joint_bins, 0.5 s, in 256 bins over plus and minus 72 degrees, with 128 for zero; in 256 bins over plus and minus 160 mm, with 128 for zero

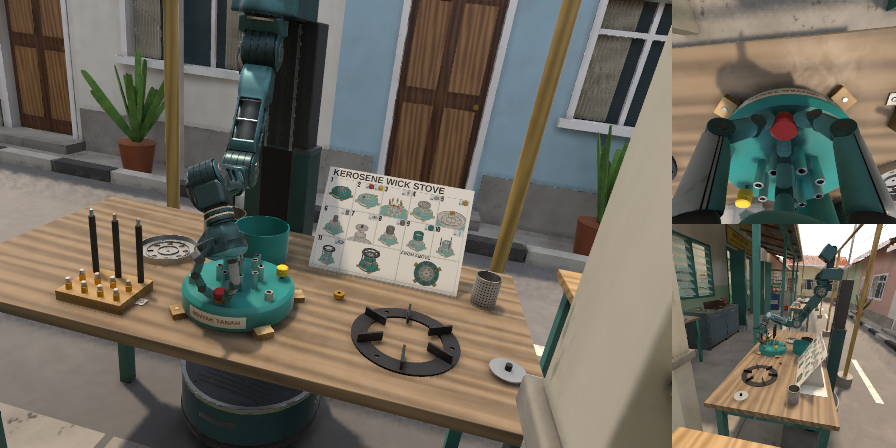R joints -15 26 82 28 -80 135, 541 173 84, 0 -1 -100, -48 -88 1, 26, tips 0 -21 151, 19 11 152, -19 11 151. Torso joints 704. Base. Camera 1279 621 595, -89 -26 -36, -32 94 12

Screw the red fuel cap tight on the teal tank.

126 127 133 118 131 147 54 128 111 135 148 140 139 109 139 139 128 128 128 128
